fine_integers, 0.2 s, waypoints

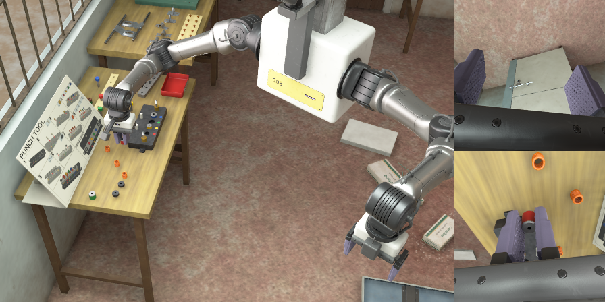R 430 -458 102, 1 0 -100, 48 -87 1, 16. L 577 511 436, 0 0 -100, 0 100 0, 94. Base. Camera 1327 685 1428, -57 -44 -70, -62 78 2
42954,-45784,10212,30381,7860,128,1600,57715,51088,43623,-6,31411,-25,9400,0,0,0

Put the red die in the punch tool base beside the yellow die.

37952,-46428,11016,30443,7861,79,0,57714,51101,43613,-8,31414,-6,9400,-6,1,2
